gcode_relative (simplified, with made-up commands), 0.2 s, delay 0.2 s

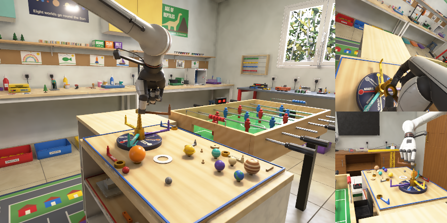R 645 6 926, -9 4 -99, 48 88 -1, 15, tips 25 41 154, 25 92 156, 9 64 89, -15 60 80, -31 59 72. Base. Camera 292 -677 1101, 56 80 -21, 82 -57 2

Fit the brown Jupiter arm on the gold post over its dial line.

G91 G1 X3.7 Y8.6 Z-0.4 A-0.1 B0.0 C1.2 S0.4
